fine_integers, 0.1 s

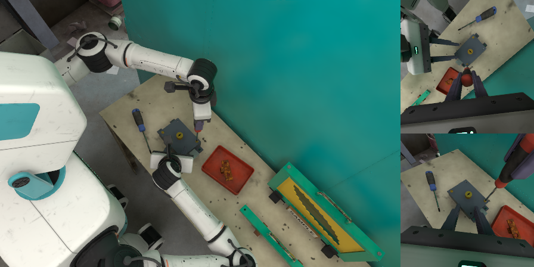R 403 -36 80, 49 38 -79, 61 -79 0, 42. L 488 -54 203, 0 0 -100, 64 76 0, 28. Base. Camera 158 -332 1049, 33 26 -91, 69 -72 4
40304,-3608,8044,-26354,-9004,-9061,4226,48833,-5428,20285,10776,29510,7,2754,0,0,0

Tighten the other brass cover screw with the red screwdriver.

40293,-3605,8059,-26349,-8991,-9081,4226,48829,-5426,20414,4051,31155,9,8,-3,-1,-1
